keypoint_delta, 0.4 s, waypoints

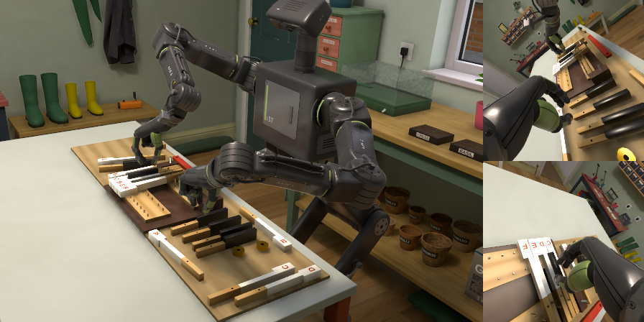R -245 568 1307, -3 100 2, -96 -4 26, 19, tips 14 30 124, 24 63 125, 6 64 125, -10 41 64, -21 39 58. L -73 555 1026, -13 97 19, 61 23 -76, 19, tips 15 -30 124, 24 -64 126, 6 -64 126, -10 -40 66, -21 -39 60. Base. Camera 675, 1 40 92, 100 -4 0

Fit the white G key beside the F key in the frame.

R489499529493500520504501474t501502500i500499501m500497499r500500501l500500501 L500500500497499503503501496t500500500i500499500m500500500r500500500l500500500 B500500500
